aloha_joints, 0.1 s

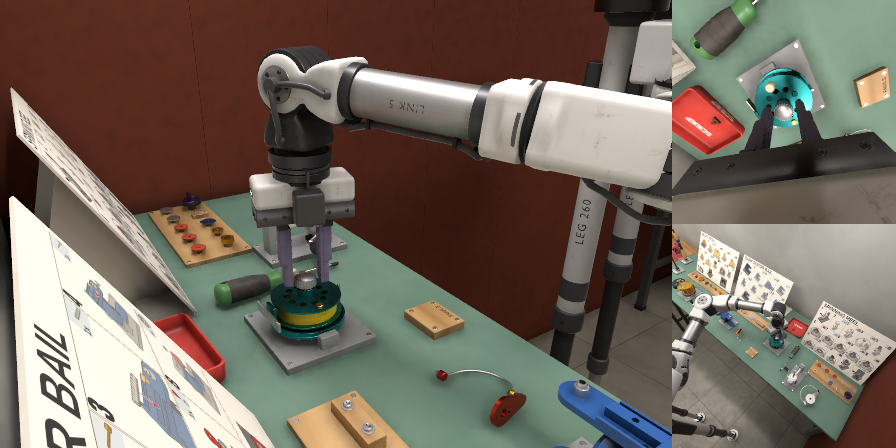R joints -14 104 84 93 76 95 41, 679 -297 84, 1 0 -100, -85 53 0, 32. Torso joints 496. Base. Camera 1056 113 377, -67 -64 -38, -68 73 -2
[-0.245, 1.817, 1.467, 1.630, 1.324, 1.656, 0.718, 0.29, 0.496, 0.000, 0.000, 0.000]

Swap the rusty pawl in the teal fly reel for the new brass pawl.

[-0.251, 1.851, 1.496, 1.632, 1.292, 1.621, 0.257, 0.29, 0.496, 0.000, 0.000, 0.000]
